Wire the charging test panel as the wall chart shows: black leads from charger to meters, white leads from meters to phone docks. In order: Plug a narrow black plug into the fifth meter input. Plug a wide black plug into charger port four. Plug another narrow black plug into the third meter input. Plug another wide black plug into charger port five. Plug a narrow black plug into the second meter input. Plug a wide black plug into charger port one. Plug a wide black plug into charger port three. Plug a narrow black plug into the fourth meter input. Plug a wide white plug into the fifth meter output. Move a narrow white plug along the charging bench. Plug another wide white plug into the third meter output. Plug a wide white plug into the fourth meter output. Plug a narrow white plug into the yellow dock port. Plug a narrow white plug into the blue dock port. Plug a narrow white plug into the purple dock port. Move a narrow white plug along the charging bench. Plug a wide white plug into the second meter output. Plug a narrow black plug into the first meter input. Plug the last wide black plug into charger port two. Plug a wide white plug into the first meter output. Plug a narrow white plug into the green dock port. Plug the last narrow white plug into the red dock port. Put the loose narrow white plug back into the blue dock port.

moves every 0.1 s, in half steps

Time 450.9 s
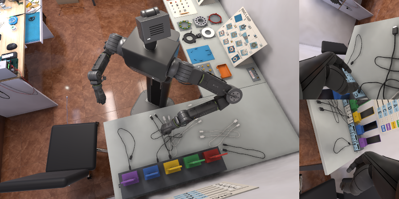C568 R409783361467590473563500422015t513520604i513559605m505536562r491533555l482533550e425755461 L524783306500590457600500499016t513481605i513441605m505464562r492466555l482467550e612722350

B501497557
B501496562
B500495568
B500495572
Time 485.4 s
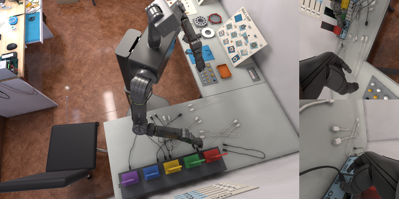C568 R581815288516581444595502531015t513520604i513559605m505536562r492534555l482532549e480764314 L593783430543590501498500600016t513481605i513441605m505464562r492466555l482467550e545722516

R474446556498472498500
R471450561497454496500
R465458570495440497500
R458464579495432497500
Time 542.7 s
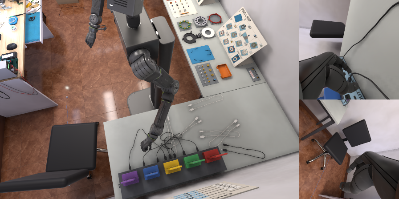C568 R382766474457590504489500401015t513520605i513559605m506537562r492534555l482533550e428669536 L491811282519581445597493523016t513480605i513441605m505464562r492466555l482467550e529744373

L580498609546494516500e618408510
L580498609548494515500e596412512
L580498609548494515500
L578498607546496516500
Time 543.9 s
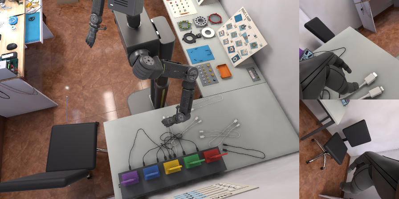C568 R383765474457590504489499401015t513520605i513559605m506537562r492534555l482533550e428669536 L527816335494598518596500529016t513480605i513441605m505464562r492466555l482467550e553719381

L505538503513498504500
hold
hold
hold
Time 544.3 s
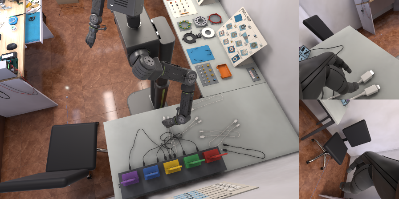C568 R383765474457590504489500401015t513520605i513559605m506537562r492534555l482533550e428669536 L527819335493597521595500530016t513480605i513441605m505464562r492466555l482467550e551723378

hold
L497506517511494504500t499496499i500503499
L494512534520488506500t500491498i501507498m500500498r500500499l500500499
L493518536522486508500t500497500i500502500m500499500r500500501l500500501
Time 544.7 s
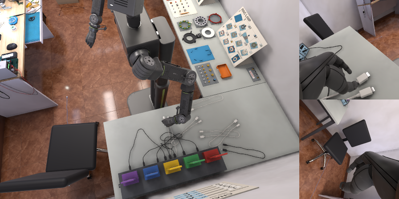C568 R383765474457590504489500401015t513520605i513559605m506537562r492534555l482533550e428669536 L526821339490596527594500533008t513475604i513445604m505464561r492466555l482467549e551723378

L493520528517490505500t500495499i500504500m500500499r500500499l500500499
L496524513t499504501i499497501m500500501r500500501l500500501
L499528506504498501500t500504500m500500501
L498530500
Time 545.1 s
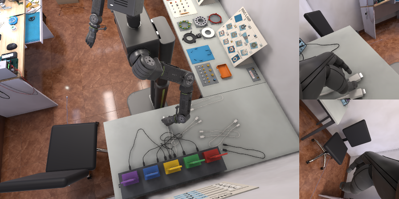C568 R383765474457590504489500401015t513520605i513559605m506537562r492534555l482533550e428669536 L526825341487594532593500537012t512477604i513443605m505464562r492466555l482468550e549726377

L500528498
L500520498
hold
hold
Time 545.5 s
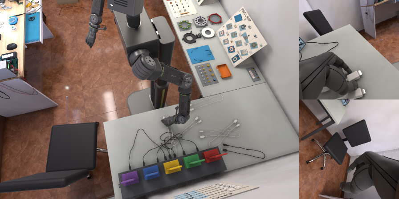C568 R382765474457590504489500401015t513520605i513559605m506537562r492534555l482533550e428669536 L526827341487594532593500537013t513478604i513442605m505463562r492466556l482468550e547728376

Li500501500
Lt500495499i501505499m500500499r500500499l500500499
Lt500491498i501510498m500500497r500500497l501500498
L500502500t501487497i502513497
L500500500t500489497i501510497m500500497l501499498
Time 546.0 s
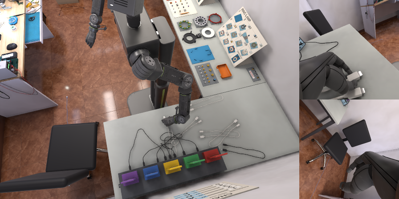C568 R383765474457590504489500401015t513520605i513559605m506537562r492534555l482533550e428669536 L526827342487594532593500537007t514475603i513448604m505463561r492466554l482468549e547729376

Lt500489497i501509497m500500497r500500498l501500498
L502498498t500494499i501505499r500500498
Lt500498500i500502500m500500497r500500498l500500498
Lr500500498l500500498
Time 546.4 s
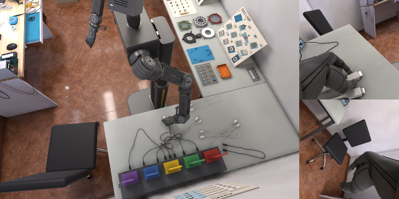C568 R382765474457590504489500401015t513520605i513559605m506537562r492534555l482533550e428669536 L526827342487594532593500537006t513474603i514447605m505463557r492466551l483467547e547728376

Lt500497500i500504499m500500498
Lr500499498l500499499
Lt500495499
Li500505499
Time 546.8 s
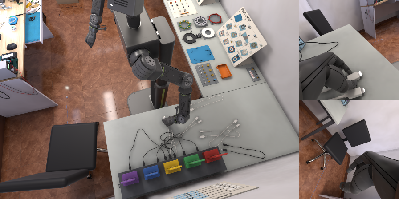C568 R383765474457590504489500401015t513520605i513559605m506537562r492534555l482533550e428669536 L526827341487594532593500537006t513474604i513448605m506463555r492466549l482466545e547728376

Li501505499r500499500
hold
hold
L496480499500496500500
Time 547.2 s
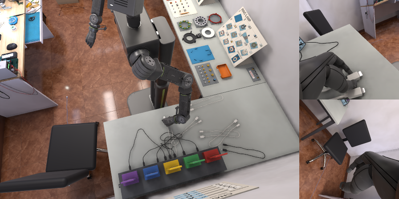C568 R383765474457590504489500401015t513520605i513559605m506537562r492534555l482533550e428669536 L526827341487594532593500537006t513474604i513448605m506463555r492465549l482466545e547728376

L486460501500490500500
L459454500500474500500e521462545
L425462500500458500500t501494499i500506499e520460541
L397476494500446500500t501493498i500508498m500499499r500500499l500499499e516468529
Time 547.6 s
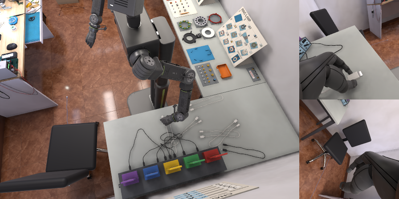C568 R383765474457590504489500401015t513520605i513559605m506537562r492534555l482533550e428669536 L522822341485594531590500545006t513474604i513448605m506463555r492465549l482466545e550723382

L381488487500438502500t501491498i501509497r499499498e511478514
L380502470500436502500t501490497i502510496m500499499e501500496
L384514459500436502500t501489497i502511496m500500499l500500499e497516472
L402522456500444500500t502487496i502512496m500500499
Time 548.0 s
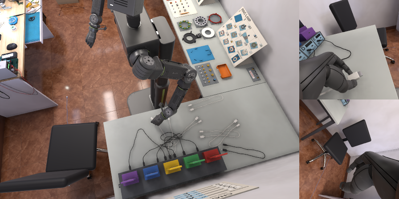C568 R382765474457590504489499401015t513520605i513559605m506537562r492534555l482533550e428669536 L503820339475594524569499573006t513473604i513448605m506462554r491464548l482465544e551721382

L423528462498454500500l500500499
L454532474498470500500
L477536486498482500500t501487496
L491528496t501489497i502511497
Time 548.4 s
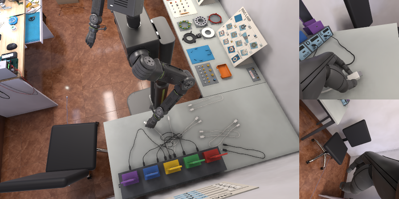C568 R382765474457590504489500401015t513520605i513559605m506537562r492534555l482533550e428669536 L490826332470594517547500588005t514473604i513448605m506462553r491464547l481465543e549726375

L498516498500496500500t501494498i501506498
Lt500496499i500505499
Lt500495499i500506498m500500501l501500501
Lt501493498i501508497
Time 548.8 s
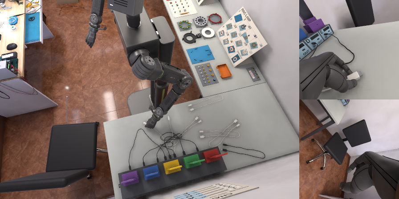C568 R382765474457590504489499401015t513520605i513559605m506537562r492534555l482533550e428669536 L490827332469594516546500589006t513473604i513448605m506462553r491464547l482465543e547728377

Lt500494498i501507498
Lt500498500i501502500m500500499l500500499
L500502500t499500500i500499500m500500499
Lt499501500i500498500
